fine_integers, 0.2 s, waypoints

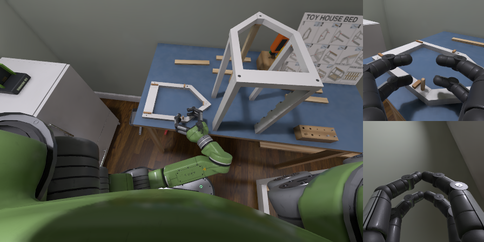R 368 -320 742, 66 56 50, -38 -33 87, 0, tips 19 -9 146, 18 4 146, -18 7 146, -18 -6 146. L 405 41 69, 77 63 -10, 64 -77 0, 32, tips 18 25 131, 18 -24 130, -18 -24 131, -18 24 131. Base. Camera 93 6 634, 44 6 -90, 13 -99 0
36799,-31971,74178,5471,11641,20222,0,1855,-880,14595,1842,416,14625,-1842,676,14590,-1842,-626,14585,40495,4096,6922,-19209,-6876,-17408,3213,1849,2456,13052,1842,-2357,13036,-1842,-2404,13094,-1842,2371,13091,0,0,0

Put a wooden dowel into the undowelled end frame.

36799,-31977,74176,5468,11650,20215,0,1856,-627,14508,1842,126,14427,-1842,343,14468,-1842,-254,14423,40109,3746,8672,-19196,-6883,-17420,3950,1849,2814,13054,1842,-2822,13034,-1842,-2768,13092,-1842,2671,13091,22,-7,3
